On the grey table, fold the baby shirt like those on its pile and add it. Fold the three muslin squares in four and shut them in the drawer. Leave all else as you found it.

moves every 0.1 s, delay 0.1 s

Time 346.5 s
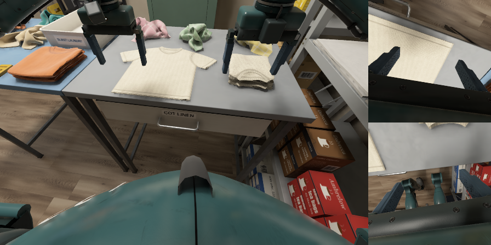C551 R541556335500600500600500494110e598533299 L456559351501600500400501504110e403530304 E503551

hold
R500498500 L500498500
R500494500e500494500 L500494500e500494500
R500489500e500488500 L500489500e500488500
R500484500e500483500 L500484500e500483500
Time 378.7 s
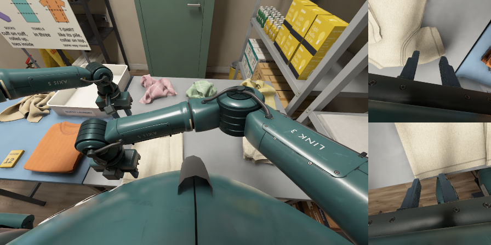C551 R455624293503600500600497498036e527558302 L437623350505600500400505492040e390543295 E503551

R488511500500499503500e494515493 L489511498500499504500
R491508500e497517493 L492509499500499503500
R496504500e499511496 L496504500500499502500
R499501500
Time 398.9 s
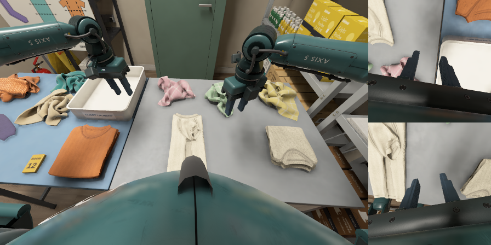C551 R542594337500600500592500538040e604537295 L451593360527596502405527518040e392533297 E503551

L549488501497488477500e503503503
L552484501496486474500e502502502
L553478502494483472500e500503500
L553471504491481470500e502504502
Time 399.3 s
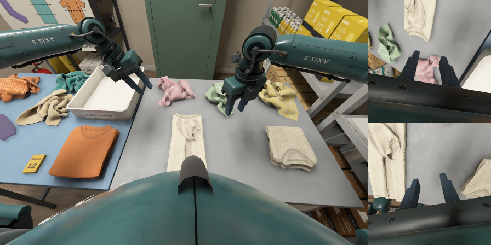C551 R542594337500600500592500538040e604537295 L470587360557582505418557499040e393534298 E503551

L551465507489479468500e502505502
L547461511486476467500e502505502
L541458515482474466500e502503501
Re501500500 L533456520479472466500e503503502
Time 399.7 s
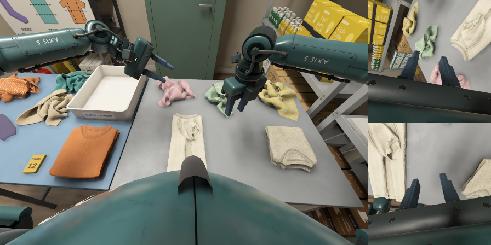C551 R542595337500600500592500538040e604537295 L490571365585549517460583462040e395536299 E503551

L524459525475471467500e503505502
L514463529472470466500
L505470533469469467500e502506503
L496482534467469469500e502503503
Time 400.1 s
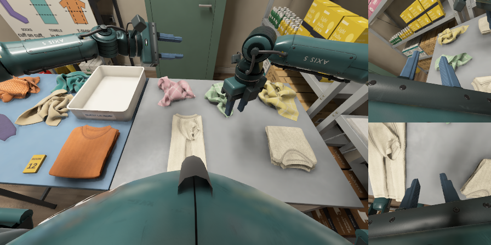C551 R542595337500600500592500538040e605537295 L497554379587515547532557424040e396538300 E503551

L489494533464469470500
L483508530462468472500
L479519525461469475500e503504503
L478531517459469477500e504507503
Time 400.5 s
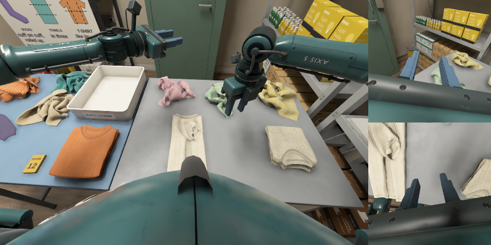C551 R542594337500600500592500538040e604537295 L491556390567516572573500432040e397538302 E503551

L480539510459471479500
L484538504461473482500
L486536500463474484500
L483536496464472485500e510495507
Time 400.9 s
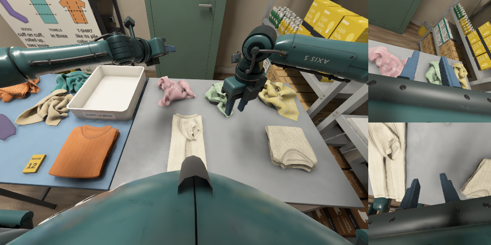C551 R542594337500600500592500538040e604537295 L483573392544545577584449482040e400539304 E503551

Re499499500 L476537492463468486500e509494506
Re499500500 L472536486463465489500e509494505
Re500502500 L472534479465465491500e508495505
L477528473467467493500
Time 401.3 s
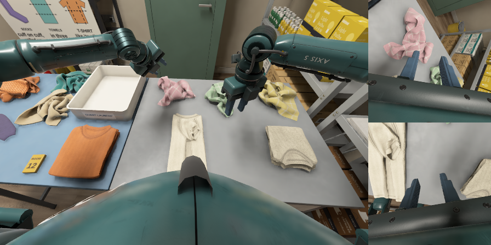C551 R542595337500600500592500538040e604537295 L471590385518581556560445559040e404538306 E503551

L481521470470470496500
L485517467473473498500e507495503
L488512467476476499500e506493503
L490507470478479500500e506495503
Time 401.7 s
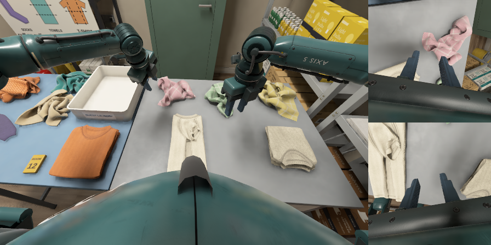C551 R542594337500600500592500538040e604537295 L466596372506595529531470590040e406535307 E503551

L492503473481483501500e506496503
L495501476484486501500
L496500480488489502500
L498499485491492502500
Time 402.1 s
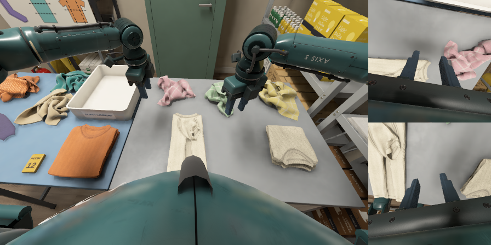C551 R542594337500600500592500538040e604537295 L463596362501600506510494599040e408534308 E503551

L499499490493494501500
L499500495
L499500499
hold
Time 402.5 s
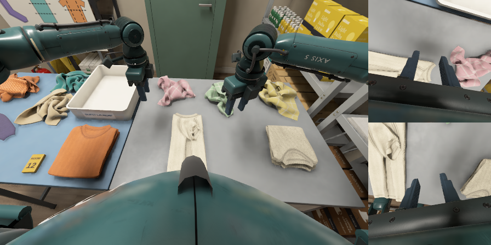C551 R542594337500600500592500538040e604537295 L463596359500600500505500600040e408534308 E503551

hold
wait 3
R499500499500500501500e500497500
R496501498499501502500e500498500
R492502496497503504500e499499501 Le500500500
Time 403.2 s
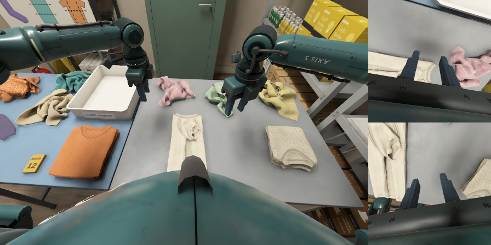C551 R541595337498600499593502538040e605538295 L463597359500600500505500600040e408534308 E503551

R487504493496504506500e500501500
R483503491495505509500e499501500
R479502489493506511500e501502499
R476501488491508512500e500504501
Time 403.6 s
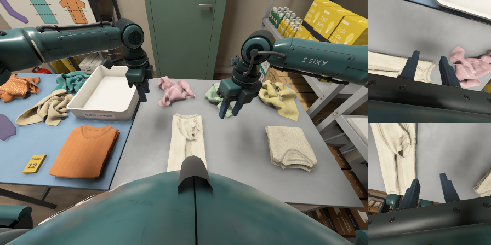C551 R534596333486599492594516530040e604538296 L463597359500600500505500600040e408534308 E503551

R471500487490510514500e499504501
R468499486488512516500e499504501
R466495486486514517500e500505500
R464492487484517518500e500506500
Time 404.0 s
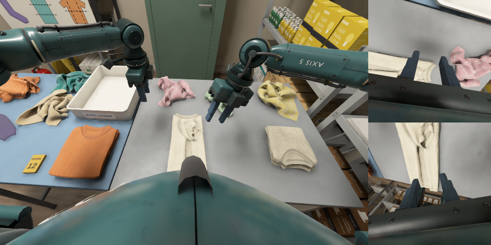C551 R519595326458588479590544504040e604540296 L463597359500600500505500600040e408534308 E503551

R463487489482519518500e500505500
R463484492480521518500e500505500
R463480497478523519500e498507501
R464478502475525519500e498508501
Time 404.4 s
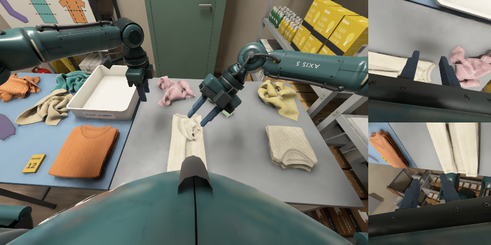C551 R505588324432568473573560467040e603542296 L463597359500600500505500600040e408534308 E503551

R466476508472527519500e499509500
R471476516470528518500e499509500
R476477524468530517500e499508500
R481480532465532516500e499508500
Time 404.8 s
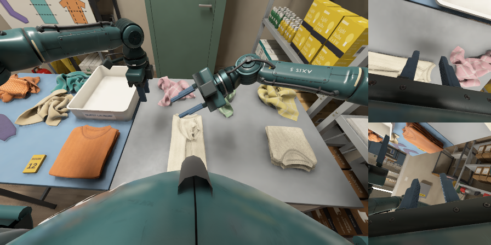C551 R492578330408537484533548419040e603545297 L463597359500600500505500600040e408534308 E503551

R487483538463532515500e499507500
R494489544461532514500e497508501
R500496548458533514500e498509500
R507505549457534513500e498509500
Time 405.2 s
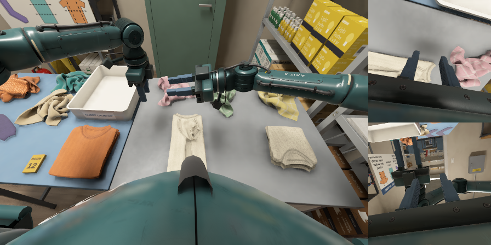C551 R489574351403515521476485404040e601548297 L463597359500600500505500600040e408534308 E503551

R513512549455534513500e498508500
R517512549455533513500
R519510547455533514500
R521510543455533516500
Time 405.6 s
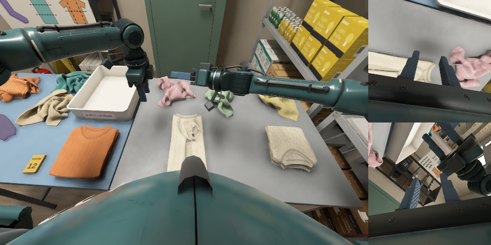C551 R495578369417521551450432446040e600549298 L463597359500600500505500600040e408534308 E503551

R521513534455532517500e493504504
R520518524454530516500e494504503
R518523512453528515500e494500504
R514524501454527514500
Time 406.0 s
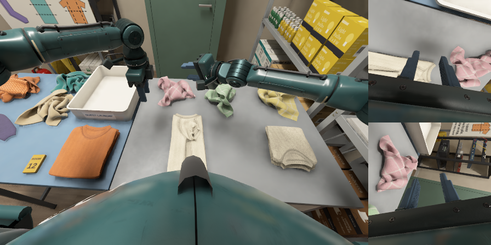C551 R504586380436544563464410525040e597550300 L463597359500600500505500600040e408534308 E503551

R510524492455525513500
R505522483456522512500
R501519476456520511500
R498513470458518510500
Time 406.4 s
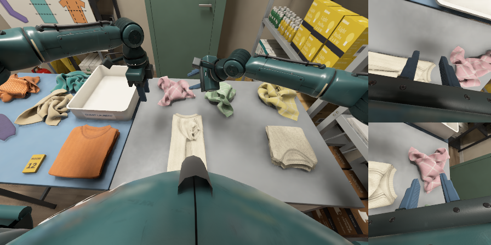C551 R506595374444570545498445584040e594550301 L463597359500600500505500600040e408534308 E503551

R495508465460516508500e495497503
R493503462461513506500e493497504
R496498462463510504500e495496503
R509499468472505497500e498496502
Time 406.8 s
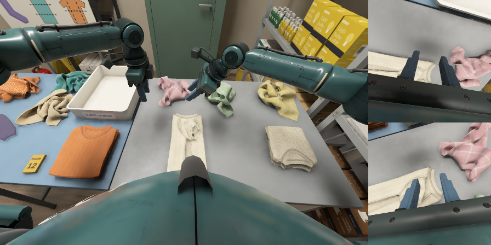C551 R504597358443581511520501598040e592549302 L463597359500600500505500600040e408534308 E503551

R527502481485498488500e503494499
R543505494496493482500e504492499
R552506503502491478500e507489497
R554505506504491478500e507490497
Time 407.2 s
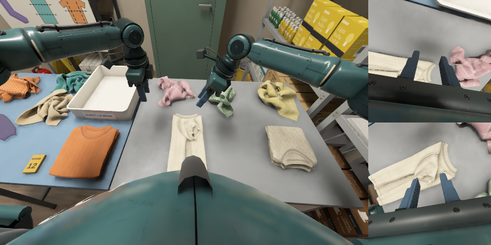C551 R523599353467594498515507599040e594546302 L463597359500600500505500600040e408534308 E503551

R550502506504492480500e506491498
R544499505503493482500e506492497
R538498504502495485500
R531496503501496487500
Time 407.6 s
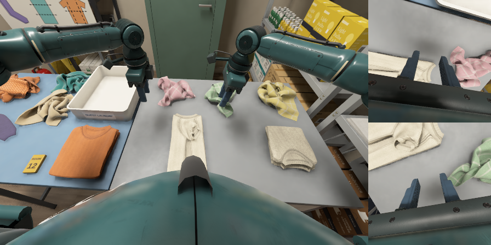C551 R539599355488599500508501600040e597543300 L463597359500600500505500600040e408534308 E503551

R525497502501497490500
R517498501500498493500
R510498501500499496500
R504499501
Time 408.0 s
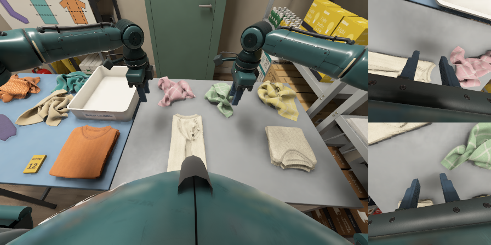C551 R547597356499600500505500600040e598541300 L463597359500600500505500600040e408534308 E503551

hold
hold
R491506502499500501505 L507506501499500499506
R482513504498500502500 L514513503498500497505
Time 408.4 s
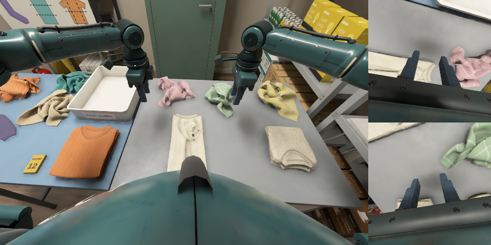C551 R545599356499600499504501600045e597541301 L465599360501600499505501600044e409535309 E503551

R475519507497500502500 L520519505497500496500
R472521508497500503500 L522521506496500495500
R470522508497500503500 L523522505496500495500
R470522508498500503505 L523522505497500495505
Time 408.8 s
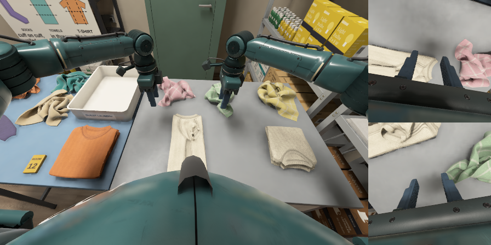C551 R533608359495600494504506600049e586547305 L474608362508599494505506600045e417541312 E503551

R472522507498500503500 L522522505497500495500
R477521506498500503500 L520521505497500495500
R481519506498500503500 L517519504498500496500
R484517505498500503500 L514517503498500497500
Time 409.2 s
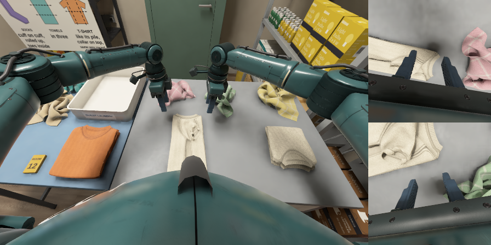C551 R524616362491599491504509599050e575552308 L481616364514598490505510599050e425548314 E503551

R486517504498500503500 L512517503498500497500
R487517504499500502504 L511517503498500497500
R488516504499500502500 L510516503498500498504
R489514503499500502500 L509514503499499498500
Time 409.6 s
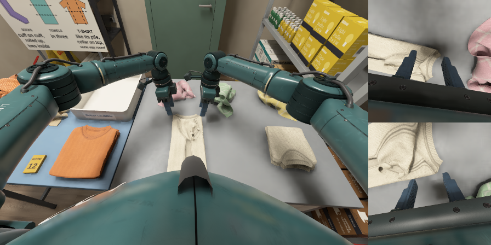C551 R519624363488599488503512599054e567557308 L486623365518597486506513599051e432554314 E503551

R491511503499500501500 L508512502499499498500
R493509502499500501500 L506509501
R496505501 L503505500
L501502500
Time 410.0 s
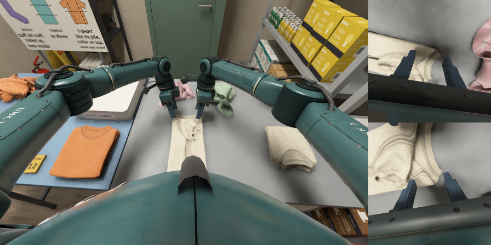C551 R516627364486598487503514599054e561559308 L489627365520597485505514599054e436556314 E503551

R500500500500500500503 L500500500500500500500
L500500500500500500503
R500500500500500500495
L500500501500500500496
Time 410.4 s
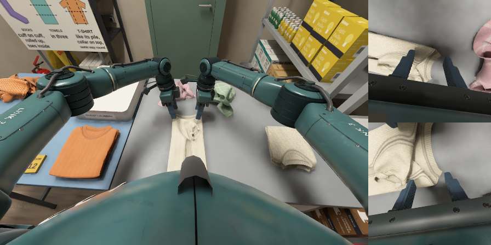C551 R516627364486598487503514599056e561559308 L489627365520597485505514599057e436556314 E503551

hold
L500500500
hold
hold
hold
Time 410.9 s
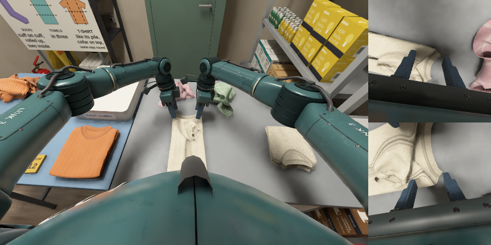C551 R516627364486598487503514599052e561559308 L489627366520597485505514599053e436556314 E503551

hold
R500503500 L500502500
R500506500 L501505499
R500508500 L503508499
R501509500 L503509499
R501510500 L503509499e505502501
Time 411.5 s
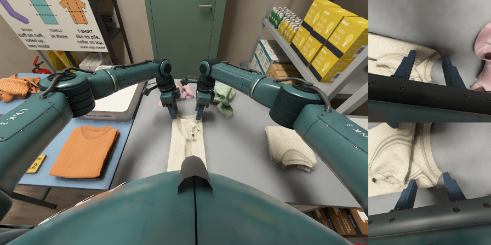C551 R516630364486598487503514599052e560560308 L489630365520597485505514599053e437558314 E503551

R501509500 L503508499
R500507500 L503506499
R500506500 L502505499
L501503500
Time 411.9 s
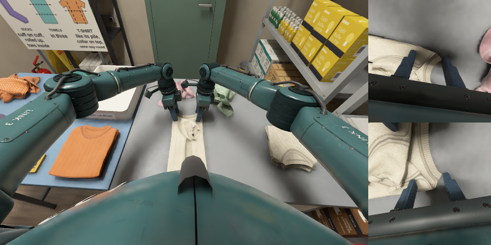C551 R516633364486598487503514599052e559562308 L491632365520597485505514599052e438558314 E503551

hold
hold
R500502500500500500493 L500503500499500500493
hold
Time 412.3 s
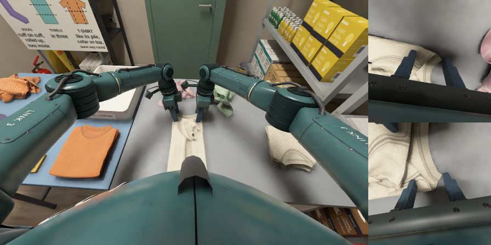C551 R516633364486598487503513599047e559562308 L491633365520597486505514599046e439558314 E503551

L500503499
R500502499
hold
R500502499499500500495 L500503498499501500494
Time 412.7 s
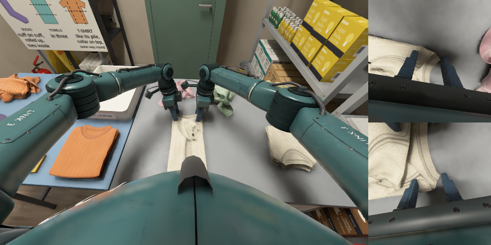C551 R516633364486598488503513599045e559562308 L491633365520597486505513599046e439558314 E503551

hold
hold
hold
R500502498499500500494 L501502498499500500494
hold
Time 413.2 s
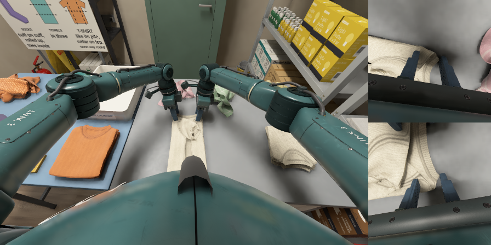C551 R516633364486598487503513599036e559562308 L491633365520597486506513599036e439558314 E503551

L501502498
hold
R500502499500500500494 L501502498499500500494
hold
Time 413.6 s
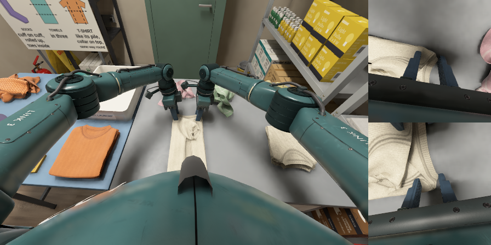C551 R516634364486598488503513599028e559562308 L491633365519597485506514599028e439558314 E503551

L500502499
hold
hold
R500502499499500500494 L500502499500500499494
hold
